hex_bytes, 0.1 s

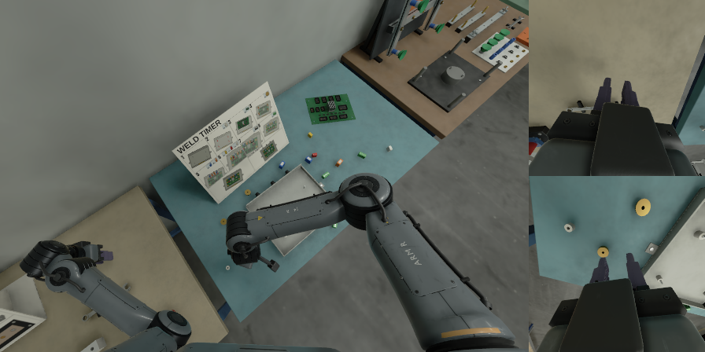R -49 798 22, 0 100 0, 32 0 95, 34. L -548 779 1, 0 100 0, 94 0 35, 22. Base. Camera 1714, 0 93 36, 100 0 0

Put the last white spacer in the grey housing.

8BE73D8128007FC71AA257FE7FD7F77F47FE7FBC33800800800
